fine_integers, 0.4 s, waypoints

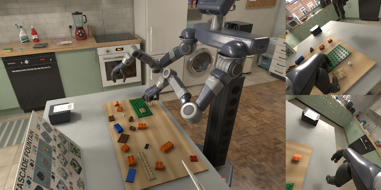R 559 -300 132, 0 0 -100, 92 -40 0, 50, tips 15 14 124, 24 79 125, 6 79 125, -10 40 66, -21 39 60. L 394 -99 39, -5 -15 -99, -98 20 1, 20, tips 17 -22 106, 17 -71 108, 6 -43 74, -10 -41 64, -21 -39 57. Base. Camera 767 972 699, -25 -84 -47, -95 30 -3
55879,-29984,13229,-26289,-17165,8,4959,1495,1424,12414,2383,7880,12509,598,7887,12486,-996,4007,6597,-2107,3884,5987,39390,-9877,3924,19041,-23284,1335,2023,1667,-2210,10631,1686,-7132,10757,618,-4334,7370,-979,-4138,6405,-2127,-3890,5691,0,0,0

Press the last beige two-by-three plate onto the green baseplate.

56083,-30060,13040,-26363,-17112,-30,4985,1516,1490,12414,2381,7897,12510,594,7816,12490,-1013,4060,6613,-2114,3882,5939,39019,-10139,2982,18889,-23292,1427,2024,1613,-2157,10688,1688,-7140,10753,618,-4321,7412,-976,-4022,6598,-2127,-3890,5891,-3,7,0
